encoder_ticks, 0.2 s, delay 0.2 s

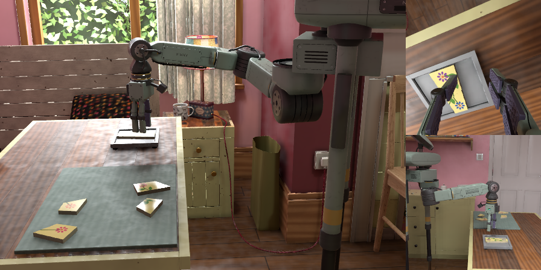R joints 60 97 -80 96 -82 99 -146, 738 -108 840, 0 0 -100, -5 100 0, 58. Torso joints 559. Base. Camera 38 1240 1279, 33 -90 -30, -94 -34 -1
2735,3149,1135,3141,1111,3173,390,58,559,0,0,2048

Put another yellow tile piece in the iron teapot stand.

2694,3172,1139,3305,1159,3140,865,58,559,0,0,2048
